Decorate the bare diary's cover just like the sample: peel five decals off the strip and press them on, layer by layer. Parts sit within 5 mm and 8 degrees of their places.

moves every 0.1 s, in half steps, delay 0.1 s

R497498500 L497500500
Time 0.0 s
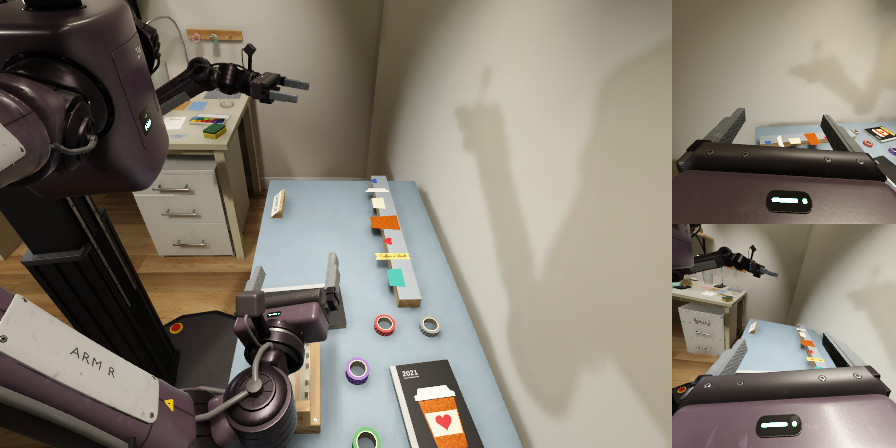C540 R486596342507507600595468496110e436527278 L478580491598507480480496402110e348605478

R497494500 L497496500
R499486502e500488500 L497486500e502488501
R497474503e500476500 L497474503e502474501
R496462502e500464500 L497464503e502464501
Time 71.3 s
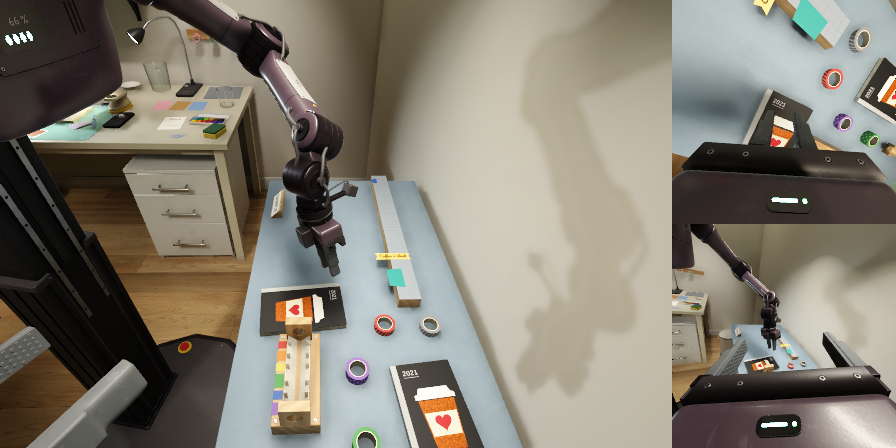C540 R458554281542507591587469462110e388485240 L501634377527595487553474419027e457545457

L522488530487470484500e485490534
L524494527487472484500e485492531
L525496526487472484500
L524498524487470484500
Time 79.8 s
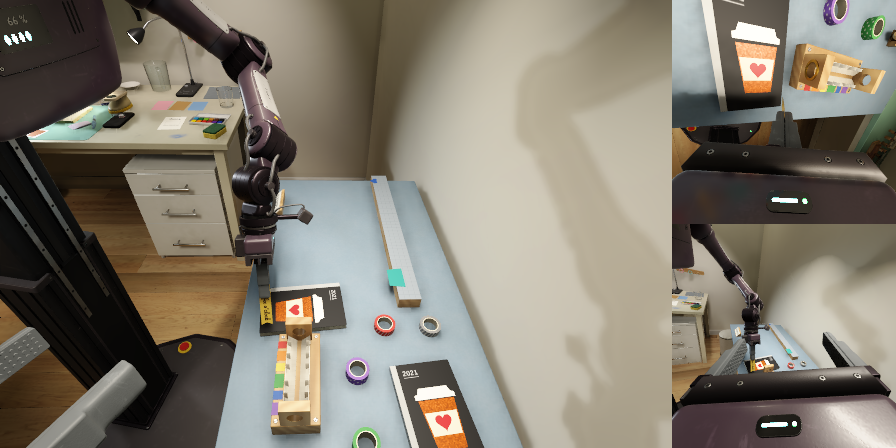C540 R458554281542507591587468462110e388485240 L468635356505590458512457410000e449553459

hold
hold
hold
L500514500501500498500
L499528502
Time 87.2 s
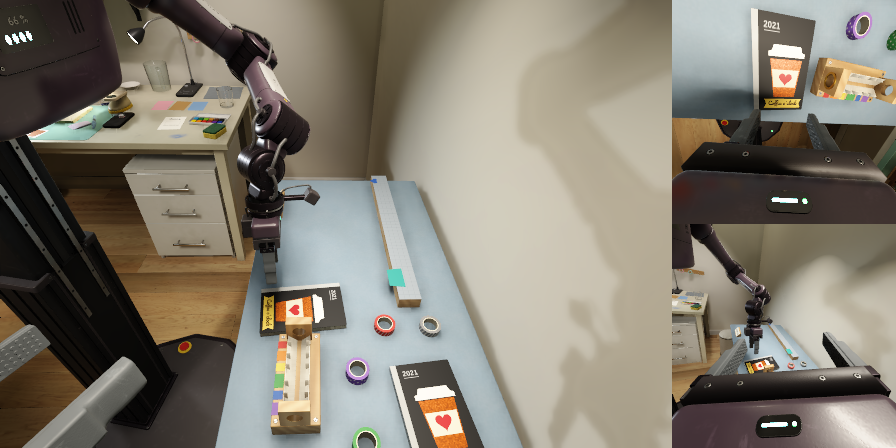C540 R458554281542507591587469462110e388485240 L471624369505596472512471405072e450549462

L506436531477500500538
L505454522484502497500
L504476511491500498500
L499494504497500500500
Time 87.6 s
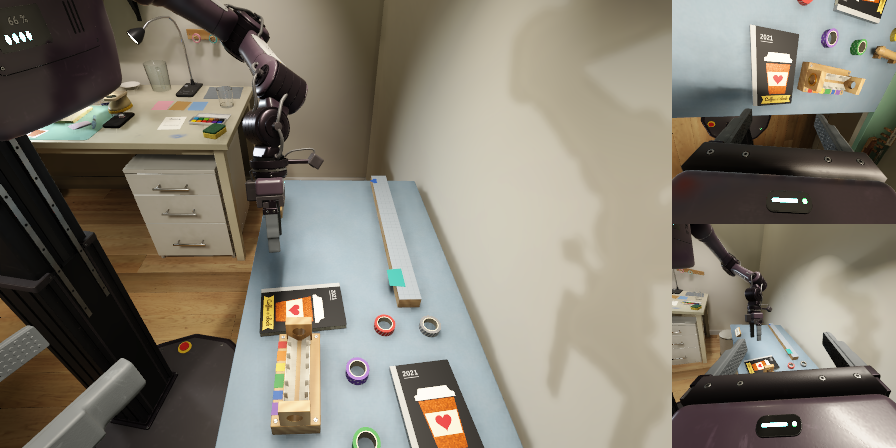C540 R458554281542507591587468462110e388485240 L473614374506591460511460409105e446543473

L499500502
hold
hold
hold
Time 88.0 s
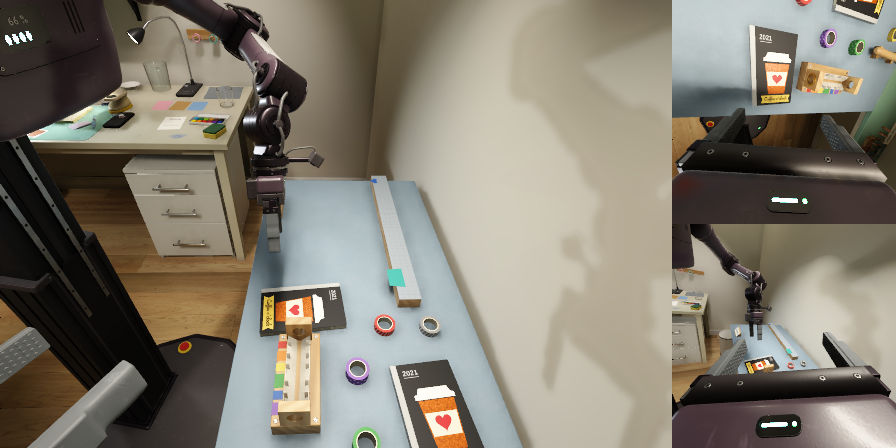C540 R458554280542507591587469462110e388485240 L473614374506591460512460409110e446543473

hold
hold
hold
hold
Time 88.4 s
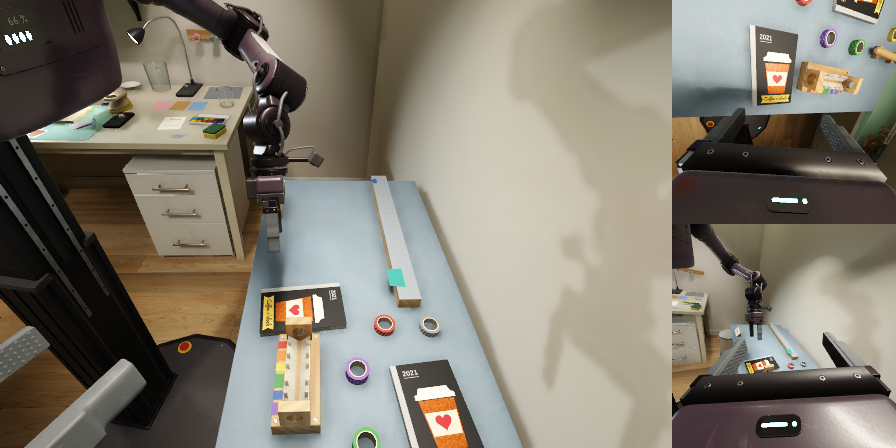C540 R458554281542507591587468462110e388485240 L473614374506591460512460409110e446543473

hold
hold
hold
hold
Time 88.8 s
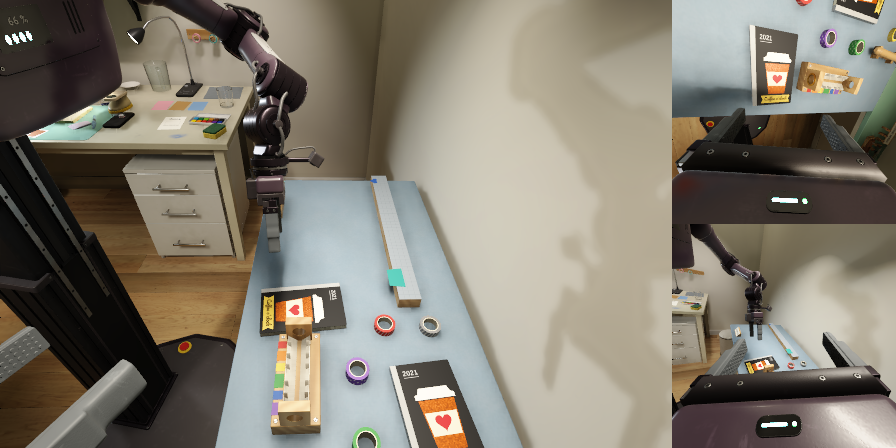C540 R458554281542507591587469462110e388485240 L473614374506591460512460409110e446543473

done
